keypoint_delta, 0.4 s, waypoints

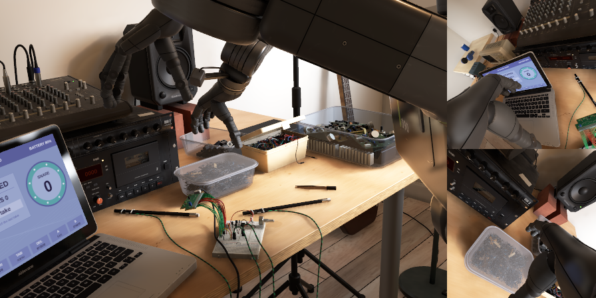R -37 314 977, 4 100 5, -62 -1 79, 96, tips 15 -27 115, 21 120 115, 4 120 117, -12 121 113, -28 118 92. L -128 155 729, 0 100 0, 100 0 -7, 96, tips 15 12 123, 21 -106 124, 4 -106 125, -13 -107 122, -28 -104 102. Camera 442, -2 33 94, 100 7 0

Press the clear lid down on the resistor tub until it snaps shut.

R511467485502501500502501500t500500500i500500500m500500499r500500500l500500501 L500500500500501500500501500
